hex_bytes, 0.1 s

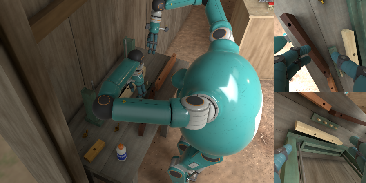R 68 913 1131, -18 92 -36, 12 -34 -93, 109, tips 0 -64 146, 12 63 147, -12 63 147. L -9 972 845, 0 100 0, -65 0 76, 38, tips 0 30 146, 12 -26 147, -12 -26 147. Base. Camera 1162, 0 75 66, 100 0 0

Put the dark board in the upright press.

8008008008008008002118008008008008008008008008007BD7C0852803802711B288007F1807800800800800800800800800800
